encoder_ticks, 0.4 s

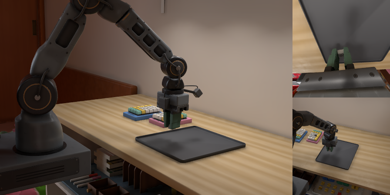R joints 20 22 112 0 46 -26, 455 -141 63, 0 0 -100, 12 -99 0, 17. Torso joints 375. Base. Camera -307 -1103 407, 55 81 -21, 83 -56 2
2272,2296,3320,2048,2575,1748,17,375,0,0,2048

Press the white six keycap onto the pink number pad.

2142,2338,3224,2049,2625,2342,14,375,0,0,2048
